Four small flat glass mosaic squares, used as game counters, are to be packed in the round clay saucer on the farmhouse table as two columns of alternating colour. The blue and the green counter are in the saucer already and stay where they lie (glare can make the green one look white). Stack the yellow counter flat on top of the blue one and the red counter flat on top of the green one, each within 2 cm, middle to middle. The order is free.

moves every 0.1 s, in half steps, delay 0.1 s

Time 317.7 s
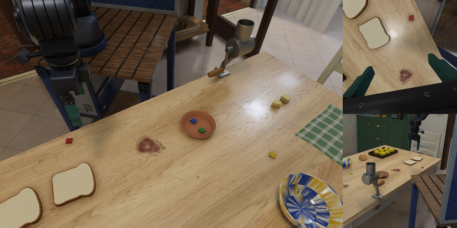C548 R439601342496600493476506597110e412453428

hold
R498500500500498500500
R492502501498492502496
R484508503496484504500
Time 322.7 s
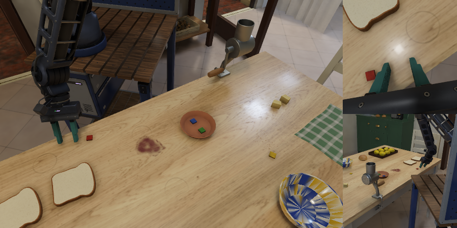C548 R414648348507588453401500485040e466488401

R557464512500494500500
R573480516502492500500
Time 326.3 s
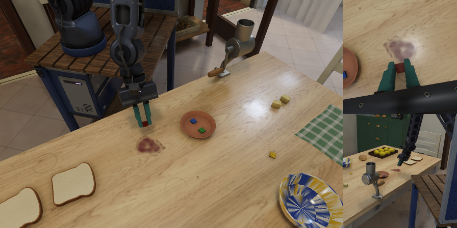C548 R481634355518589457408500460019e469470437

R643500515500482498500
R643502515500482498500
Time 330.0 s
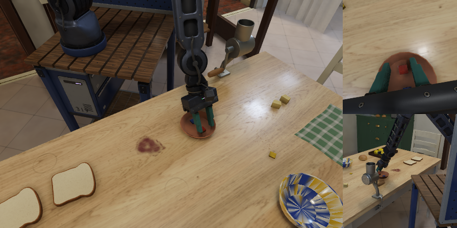C548 R530641359526588460417500445040e486483440

R612454456491476489500
R628470451489468487500
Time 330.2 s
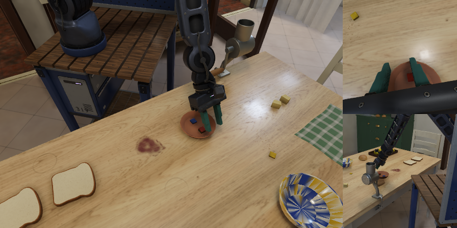C548 R537637356530586460419501441040e484481438

R634482450487464485500
R636496448485464483500e543554467
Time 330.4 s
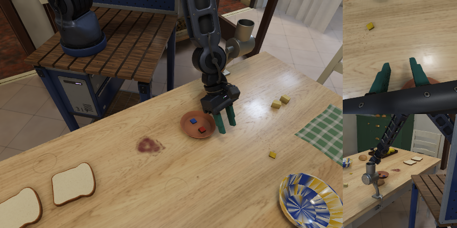C548 R548634352536584460425501434040e483482435

R634508448485464483500
R630522450485466485500
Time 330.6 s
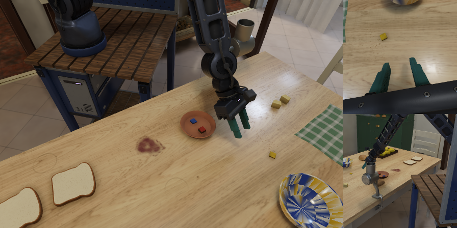C548 R559634347544581461432502427040e486485431

R622534453487470487500
R603544462489476489500
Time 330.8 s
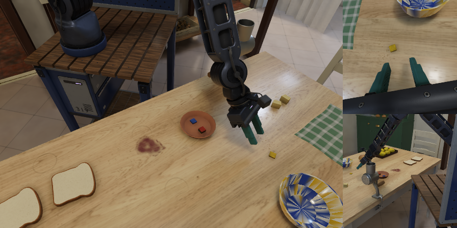C548 R569636343551577462439501420040e490491428

R580548470493484491500
R554544480
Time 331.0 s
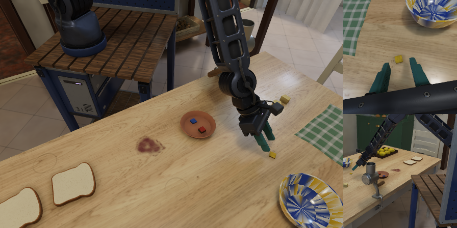C548 R578639340556575463445500417040e495498425

R531534488
R515522493
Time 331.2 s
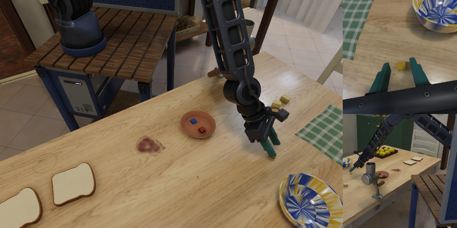C548 R582643338557574464447500415040e498503424

hold
hold
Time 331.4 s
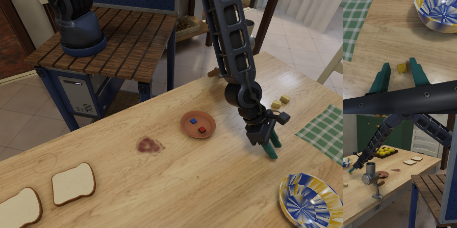C548 R583645338558573464447500415040e500506423

hold
hold
R498504500500502500500
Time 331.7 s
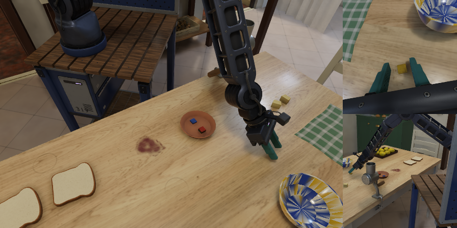C548 R584645337558573464447500415040e501506423

R498510500500504500500
R498514500500506500500
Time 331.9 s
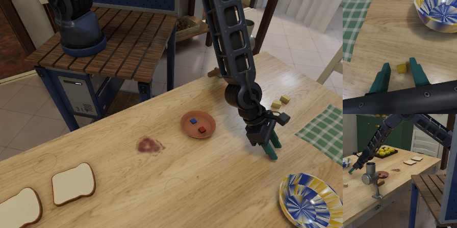C548 R583645337558573464447500415040e501506423

R498516500
R500512500500504500500
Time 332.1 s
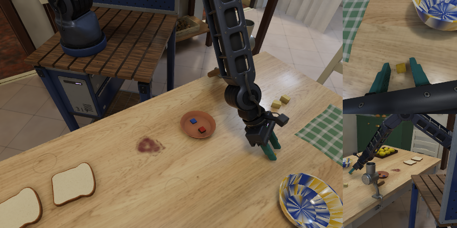C548 R583647337557573463445500417040e502508425

R500510500
hold
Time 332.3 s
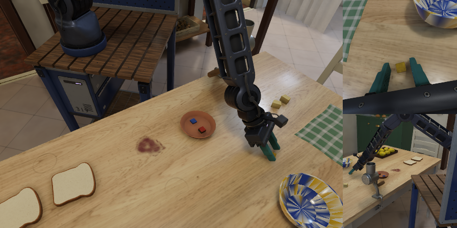C548 R583648337557573462444500417040e503509425

hold
hold
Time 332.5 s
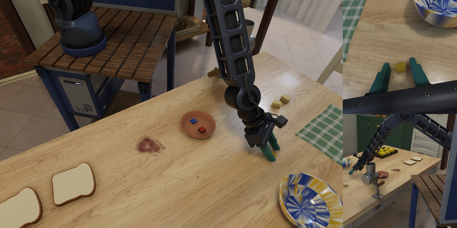C548 R583648337556573462444500417040e503509426

R500500500500500500473
hold
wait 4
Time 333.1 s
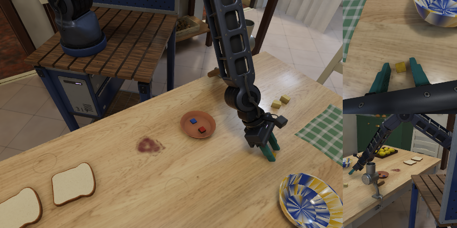C548 R583648337556573462444500417040e504509426

hold
hold
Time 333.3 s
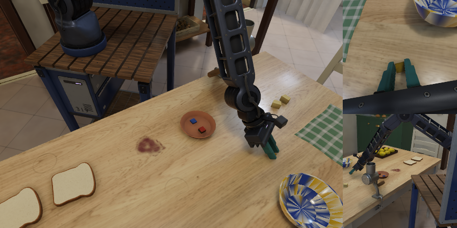C548 R583648337556573462444500417019e504509426

hold
R500498500500500500492
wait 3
R496488502
R492474503
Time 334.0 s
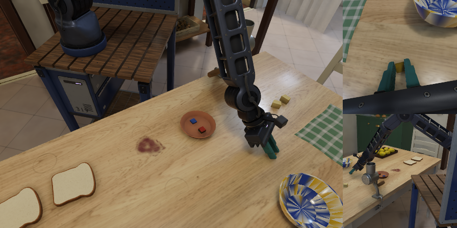C548 R583648337556573462444500417019e503509426

R473454514500504500500
R450444524500508500500
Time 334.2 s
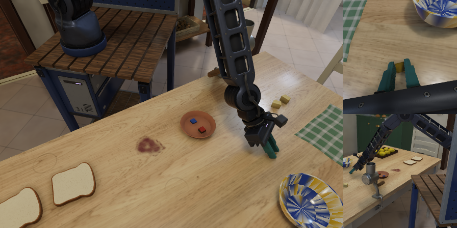C548 R583647337556573462444500417019e503508426

R423442540500514500500
R402448551500518500500
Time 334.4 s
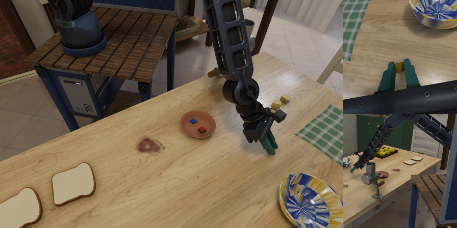C548 R580642339556573461443500418019e501504428

R387460558500522500500
R379470561500526500500
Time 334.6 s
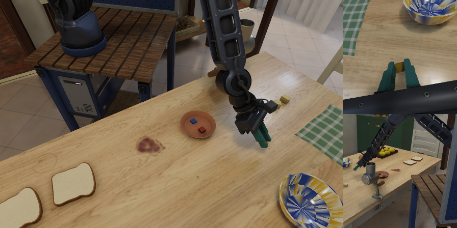C548 R573638343554573459439500421019e499498435

R377480563500526502500
R377486563500528502500
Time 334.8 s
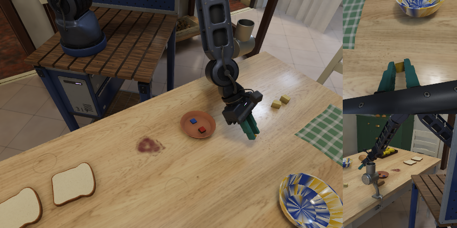C548 R563635348552573455434501425019e499494444

R375494563500526502500
R377498563500526500500
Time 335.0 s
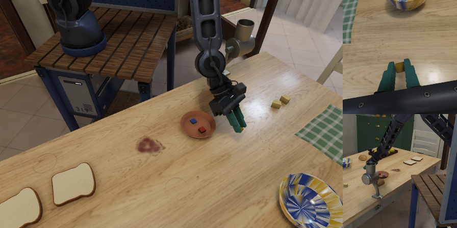C548 R553634353548573452429500430019e498491453

R379504561500524500500
R385510560500522500500
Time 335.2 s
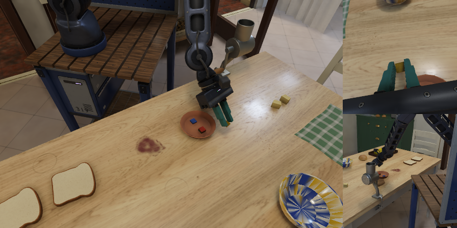C548 R543633358544573448424500435019e498489461

R398514552500518502500e501500560
R414518544500514502500e505504544
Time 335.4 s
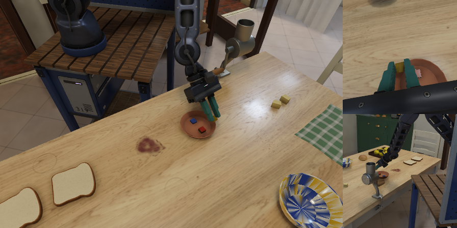C548 R531634365540573445419501442019e498489470

R439516532
R460516521500504500500
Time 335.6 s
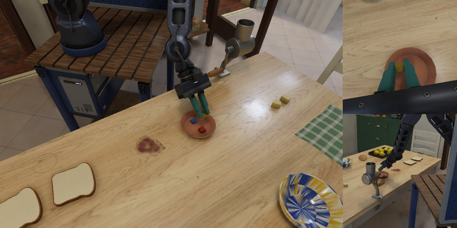C548 R526635368538573444417500444019e498489472

R477510510
hold
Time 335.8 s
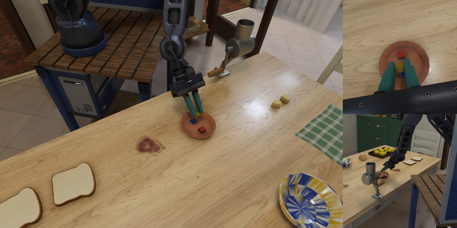C548 R522636370537573443416500445019e499490474

hold
hold
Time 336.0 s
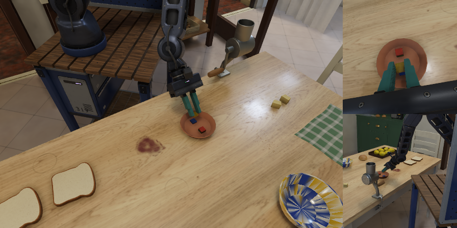C548 R520637370537573443416500446019e499490474

hold
R502508500
R502518502
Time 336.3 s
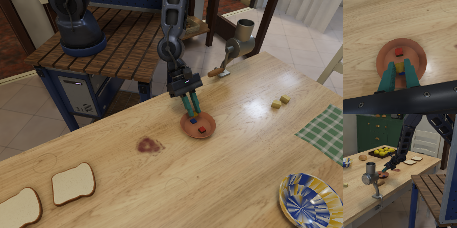C548 R520637370537573443416500445019e499490474

R502528502
R500534502
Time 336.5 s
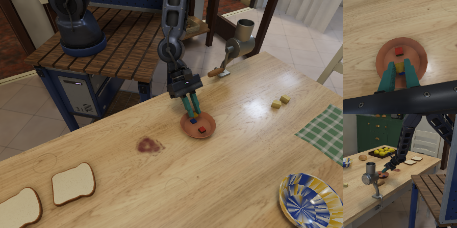C548 R520639371537573443416500445019e500491474

R500532500
R500528500
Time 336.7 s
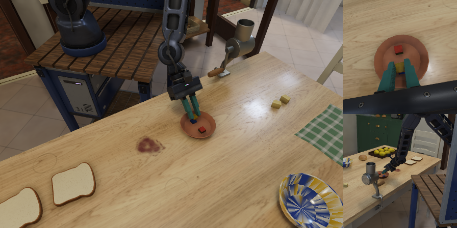C548 R521641371537573443416500445019e502494474

R500520500
R500514500
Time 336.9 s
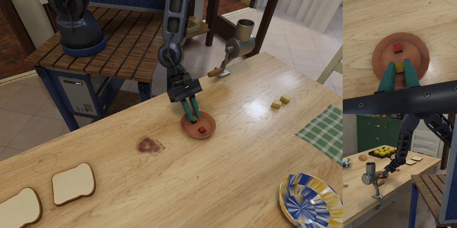C548 R520644371537573443416500446019e504496474

hold
R500504500
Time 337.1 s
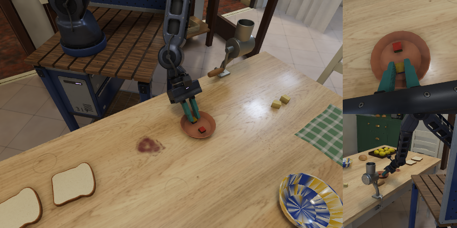C548 R521645371537573443416500446019e505497473

hold
hold
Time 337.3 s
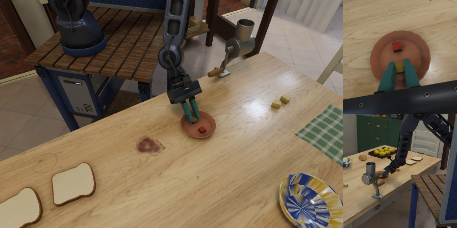C548 R521645371537573443416500445019e506498473

hold
R500500500500500500521
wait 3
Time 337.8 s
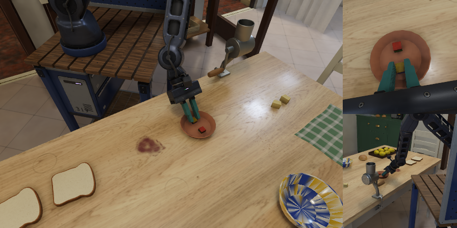C548 R521645371537573443416500445019e506498473

hold
hold
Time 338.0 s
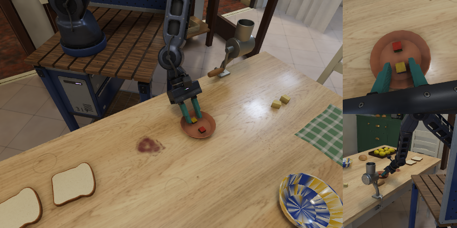C548 R521645371537573443416500445040e506498473

R500498500
R498488500
R498474502500500500510
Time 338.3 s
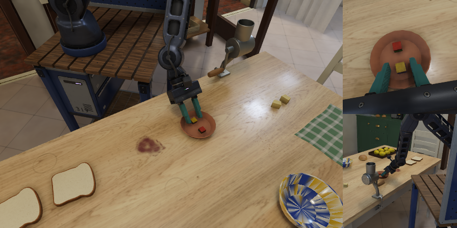C548 R521645371537573443416500445040e506498473

R495450508
R491428513500500500539
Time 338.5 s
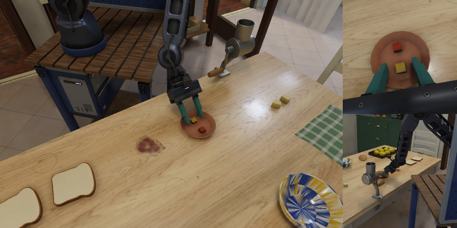C548 R520644371537573443416500445050e505497474

R484410525
R477404534500500500539
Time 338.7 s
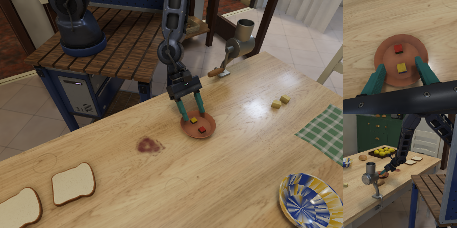C548 R520639372537573443416500445071e501492475

R475414540
R475430538
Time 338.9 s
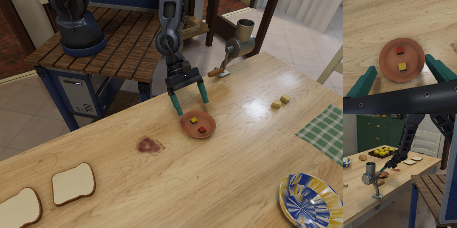C548 R518631374537573443416500445109e494484478

R480450529
R484466521
